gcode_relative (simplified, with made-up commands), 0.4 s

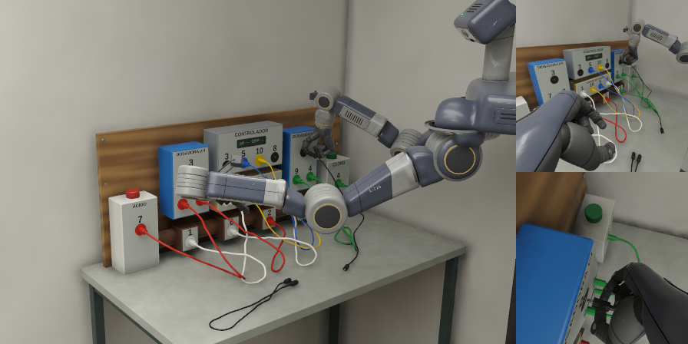R 655 -379 266, 60 20 -77, -44 -73 -53, 1, tips 18 35 106, 19 56 108, 7 46 62, -10 43 55, -23 42 50. L 569 258 288, -35 -58 -73, -57 75 -33, 12, tips 15 -27 124, 15 -66 125, 7 -44 74, -10 -40 66, -21 -39 59. Base. Camera -120 1574 769, 43 -87 -26, -89 -45 1

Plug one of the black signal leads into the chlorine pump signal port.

T1 G91 G1 X5.7 Y-2.9 Z-0.5 A0.0 B0.0 C0.0 S0.0
